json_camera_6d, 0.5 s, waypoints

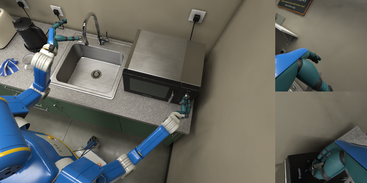R 289 51 1061, 25 -87 42, 58 48 66, 33, tips 15 23 125, 21 71 126, 4 71 125. L -335 -309 891, 75 -46 48, 58 80 -14, 96, tips 15 12 123, 21 -106 124, 4 -106 125. Base. Camera 1170, 2 -43 -90
{"right": {"position": [0.289, 0.051, 1.061], "rotation": [0.776, -0.074, -0.627, 0.578, 0.481, 0.659], "gripper": 0.033, "thumb": [0.015, 0.023, 0.125], "index": [0.021, 0.071, 0.126], "middle": [0.004, 0.071, 0.125]}, "left": {"position": [-0.335, -0.309, 0.891], "rotation": [0.320, -0.378, -0.869, 0.579, 0.804, -0.136], "gripper": 0.096, "thumb": [0.015, 0.012, 0.123], "index": [0.021, -0.106, 0.124], "middle": [0.004, -0.106, 0.125]}, "base": [0.000, 0.000, 0.000]}

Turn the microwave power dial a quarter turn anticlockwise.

{"right": {"position": [0.293, 0.034, 1.067], "rotation": [0.784, -0.065, -0.617, 0.567, 0.481, 0.669], "gripper": 0.016, "thumb": [0.017, 0.041, 0.119], "index": [0.020, 0.057, 0.122], "middle": [0.004, 0.064, 0.123]}, "left": {"position": [-0.335, -0.308, 0.890], "rotation": [0.319, -0.376, -0.870, 0.579, 0.804, -0.135], "gripper": 0.096, "thumb": [0.015, 0.012, 0.123], "index": [0.021, -0.106, 0.124], "middle": [0.004, -0.106, 0.125]}, "base": [0.000, 0.000, 0.000]}
